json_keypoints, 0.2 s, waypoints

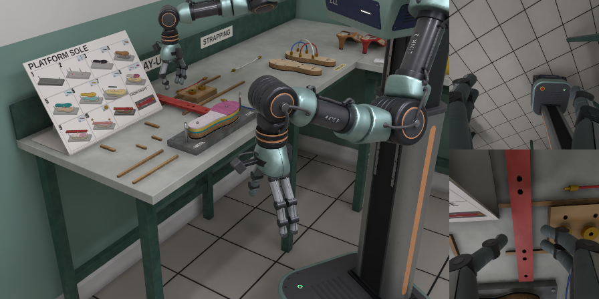R 402 -618 888, -1 -1 -100, -87 -50 1, 46, tips 0 -32 145, 12 31 147, -12 31 146. L 528 333 972, 0 0 -100, 0 -100 0, 126, tips 0 75 145, 12 -74 147, -12 -74 147. Base. Camera 969 1124 1584, -35 -81 -47, -91 41 -2
{"right": {"points": [402.7, -617.1, 1007.7, 430.1, -601.5, 887.4, 372.9, -634.3, 888.2], "thumb": [0.0, -32.0, 145.2], "index": [11.5, 31.0, 146.6], "middle": [-11.5, 30.9, 146.3]}, "left": {"points": [527.9, 333.0, 1091.8, 527.7, 260.0, 971.8, 527.7, 406.1, 971.8], "thumb": [0.0, 75.1, 145.4], "index": [11.5, -74.1, 146.5], "middle": [-11.5, -74.1, 146.5]}, "base": [0.0, 0.0, 0.000]}

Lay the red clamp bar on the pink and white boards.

{"right": {"points": [402.7, -615.3, 985.4, 426.5, -601.7, 865.0, 376.4, -630.4, 865.7], "thumb": [0.0, -28.0, 145.2], "index": [11.5, 26.0, 146.6], "middle": [-11.5, 26.9, 146.3]}, "left": {"points": [527.9, 333.1, 1091.8, 527.8, 259.9, 971.9, 527.7, 406.0, 971.8]}, "base": [0.0, -0.1, 0.000]}
